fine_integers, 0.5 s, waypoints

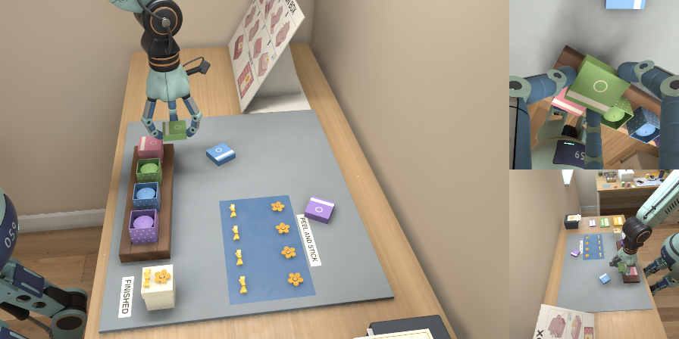R 429 118 114, 1 1 -100, -4 -100 -1, 50, tips 0 -29 146, 31 17 146, -31 17 147. Base. Camera 443 -677 673, 15 74 -66, 98 -20 1
42918,11843,11429,-31315,606,-126,5003,0,-2862,14610,3088,1717,14643,-3075,1690,14654,0,0,0

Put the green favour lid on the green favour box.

36737,5117,10904,-31394,1084,-6,3522,0,-2566,14533,2288,1517,14443,-2290,1312,14465,9,4,0
